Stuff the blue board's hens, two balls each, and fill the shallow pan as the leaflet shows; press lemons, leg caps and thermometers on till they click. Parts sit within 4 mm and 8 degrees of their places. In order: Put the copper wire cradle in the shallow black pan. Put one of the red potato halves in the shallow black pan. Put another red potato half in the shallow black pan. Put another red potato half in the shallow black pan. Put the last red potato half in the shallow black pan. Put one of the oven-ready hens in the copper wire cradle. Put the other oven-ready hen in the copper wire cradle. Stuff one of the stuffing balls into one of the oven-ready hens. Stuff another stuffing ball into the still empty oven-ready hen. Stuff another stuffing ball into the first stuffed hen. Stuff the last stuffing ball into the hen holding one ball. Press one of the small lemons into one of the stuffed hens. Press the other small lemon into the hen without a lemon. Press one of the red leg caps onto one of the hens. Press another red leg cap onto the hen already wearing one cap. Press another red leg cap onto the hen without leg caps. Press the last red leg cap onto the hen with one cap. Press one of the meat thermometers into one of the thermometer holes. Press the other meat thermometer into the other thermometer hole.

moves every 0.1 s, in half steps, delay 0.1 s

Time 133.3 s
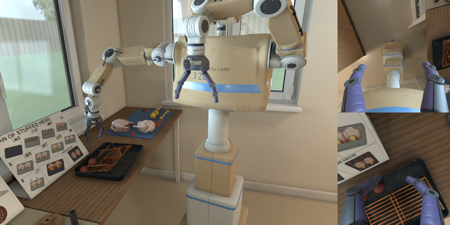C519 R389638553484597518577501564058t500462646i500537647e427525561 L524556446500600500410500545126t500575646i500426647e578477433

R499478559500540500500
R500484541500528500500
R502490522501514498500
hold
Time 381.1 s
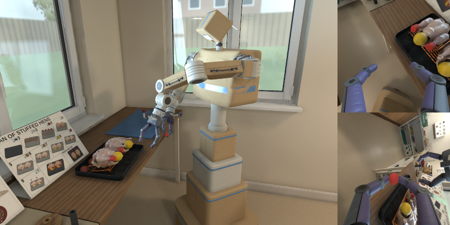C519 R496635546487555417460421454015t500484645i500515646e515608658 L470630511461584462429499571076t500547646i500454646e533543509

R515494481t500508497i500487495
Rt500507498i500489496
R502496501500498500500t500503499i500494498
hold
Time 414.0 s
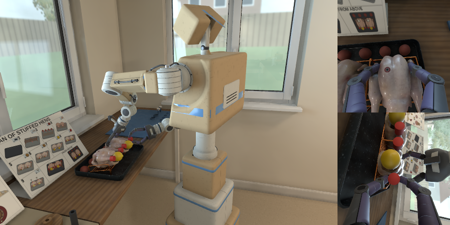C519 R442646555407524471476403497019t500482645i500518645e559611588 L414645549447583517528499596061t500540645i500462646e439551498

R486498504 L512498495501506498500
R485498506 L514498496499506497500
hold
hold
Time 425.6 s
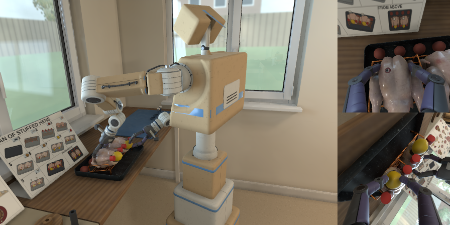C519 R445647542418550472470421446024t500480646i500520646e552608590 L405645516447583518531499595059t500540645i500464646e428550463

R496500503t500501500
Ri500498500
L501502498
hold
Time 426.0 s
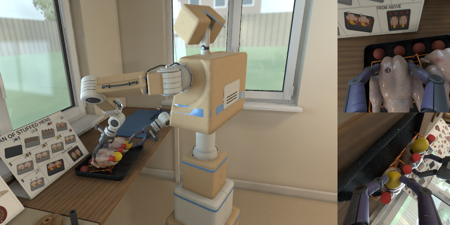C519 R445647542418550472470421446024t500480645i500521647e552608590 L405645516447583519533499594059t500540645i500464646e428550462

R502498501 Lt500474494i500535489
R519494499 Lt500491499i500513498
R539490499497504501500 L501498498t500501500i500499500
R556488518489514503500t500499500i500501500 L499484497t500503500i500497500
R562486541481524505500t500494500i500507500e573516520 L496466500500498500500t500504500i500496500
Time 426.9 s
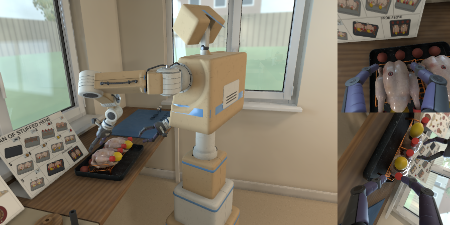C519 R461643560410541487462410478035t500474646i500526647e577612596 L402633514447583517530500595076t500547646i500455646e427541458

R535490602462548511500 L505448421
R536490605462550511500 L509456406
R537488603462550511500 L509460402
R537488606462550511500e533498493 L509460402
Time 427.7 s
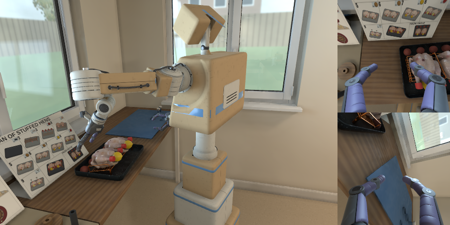C519 R476639606411533533488416553039t500472646i500528647e594612593 L405614476447583516529500596075t500546646i500454647e444538412

R535488602463548509500 L506442473498498499500
R532488603463546509500 L502454492
R532486603463546509500e485500510 L500472500
R533486605461548508500 L501488503
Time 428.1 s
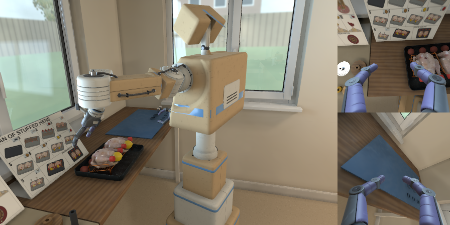C519 R483637629424540551517436575039t500472646i500528647e593612594 L405603470447583516528500596075t500546646i500454647e448538408

R534486604461548508500
R534484604462548511500
R534486604462548511500
R535486606461548508500
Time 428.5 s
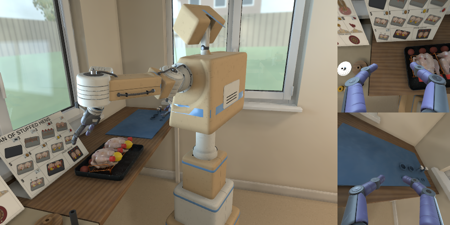C519 R490635652441552562548461578039t500472646i500528647e587612596 L405603470447583515528500596075t500546646i500454647e447538409

R534484608461548508500
R534484608461546508500
R534486599464544507500
R530486590467540507500
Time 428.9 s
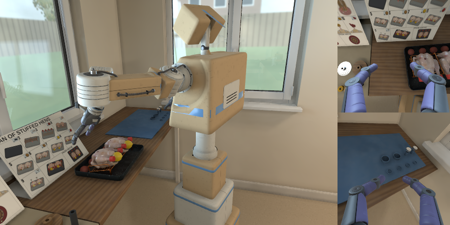C519 R498633676459567562576487564039t500472646i500528647e571610600 L405603471447583515528500596075t500546646i500454647e447538409

R523488570474532506500
R517490548484522505500
R511494525492512502500
hold
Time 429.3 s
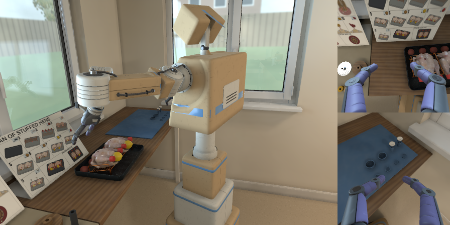C519 R502631689469576557588500548039t500472646i500528647e562605606 L405603471447583515528500596075t500546646i500454647e447538409

hold
hold
B500497502
B501489507
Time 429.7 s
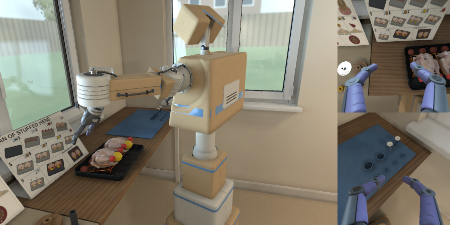C519 R502631690469577557588501547039t500472646i500528647e562605606 L405603471447583515528500596075t500546646i500454647e448538409

B501477515
R506500506500500500500 B502465523
B503454530
B504446535
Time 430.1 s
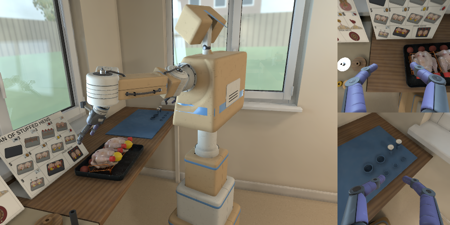C519 R499631697466576555585500552039t500472646i500528647e563605620 L414603473446583513523500597075t500546646i500454647e462537416

B504440539
B504438541
B505437541
B505440539
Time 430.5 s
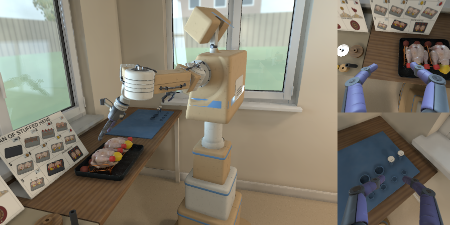C519 R490631713460576551579500562039t500472646i500528647e563605645 L433602481445583506511500599075t500546646i500454647e488538429

B504443537
B503451532
B502459527
B502471519
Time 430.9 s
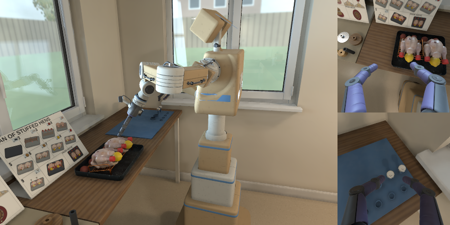C519 R481631727455577546572500570039t500472646i500528647e561605665 L449602490445583500500500600075t500546646i500454647e508538443

B501484510
hold
hold
hold
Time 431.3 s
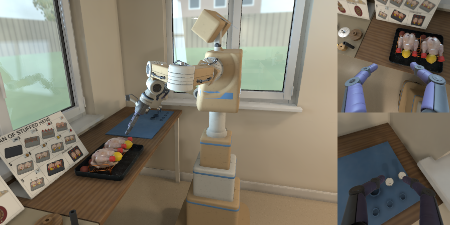C519 R478631730454576545570500572039t500472646i500528647e561605668 L452603492445583498498500600075t500546646i500454647e512538445

hold
hold
R499518502
R495538497500498500500
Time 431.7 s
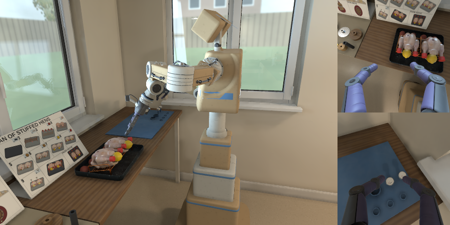C519 R478632730454576545570500572039t500472646i500528647e560605668 L452603492445583499498500600075t500546646i500454647e511538445

R491556495
R490566497500498500500
R492564498
R497554498499498502500
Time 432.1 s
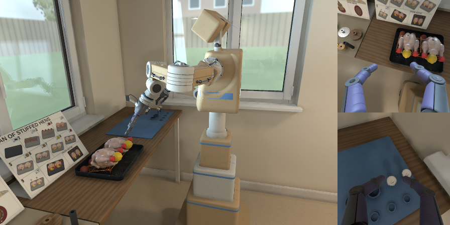C519 R476645729454577544569500573039t500472646i500528647e559606665 L452603492445583499498500600075t500546646i500454647e511538445

R498542499
R500528500
R502512501
hold
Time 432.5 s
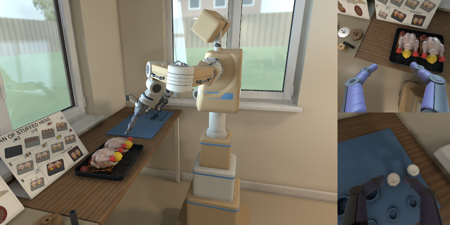C519 R475654729453577543568501573039t500472646i500528647e559606665 L452603492445583499498500600075t500546646i500454647e511538445

hold
Rt500505500i500495500
Rt500509500
Rt500504500i500495500
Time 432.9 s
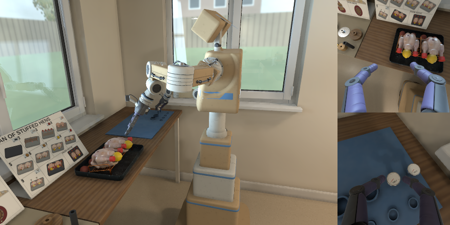C519 R475654729453577543568501573032t500476646i500525647e559606665 L452603492445583499498500600075t500546646i500454647e511538445

Rt500504500i500495500
Rt500499500i500495500
Rt500505499i500493498
Rt500514495i500480492
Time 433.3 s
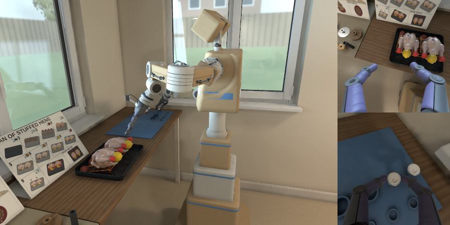C519 R475654729453577544568501573028t500477646i500522647e559606665 L452603492445583499498500600075t500546646i500454647e511538445

Rt500523490i500470485
Rt500524489i500468484
Rt500524490i500468485
hold
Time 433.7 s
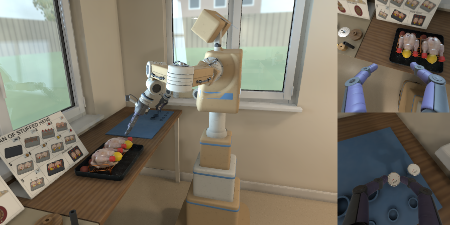C519 R475654729453577543568501573025t500480645i500521646e559606665 L452603492445583499498500600075t500546646i500454647e511538445

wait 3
R503498502
hold
hold
R503484502
R503468502
R503460502
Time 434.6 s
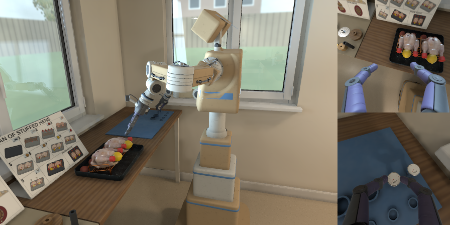C519 R475651729453577543568501573025t500480645i500521646e559606665 L452603492445583499498500600075t500546646i500454647e511538445

R502456501
R500446500
R497434496498502499500
R484424480490510497500
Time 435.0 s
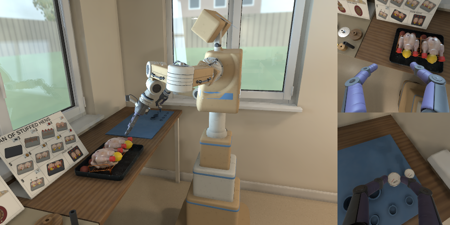C519 R475641729453577544568501573025t500480645i500521646e558605666 L452603492445583499498500600075t500546646i500454647e511538445

R470420467481518496500
R462426461477522496500
R464434462475522495500
R474450469481516496500
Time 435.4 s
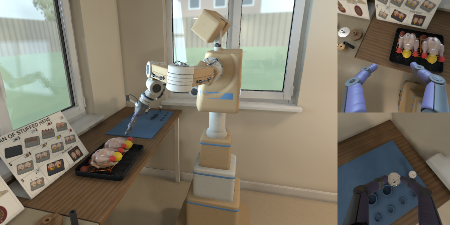C519 R468625722460583539577508563025t500480645i500521646e547596670 L452603492445583499498500600075t500546646i500454647e511538445

R482464479488510498500
R494482490
R499492497497502498500
hold
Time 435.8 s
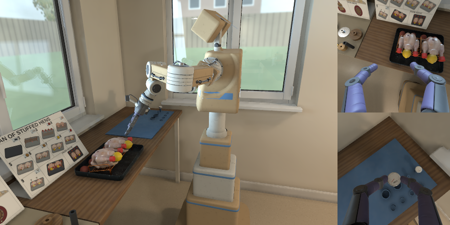C519 R465620718464587535582511557025t500480645i500521646e543592671 L452603492445583499498500600075t500546646i500454647e511538445

hold
hold
B500500504
B499500512
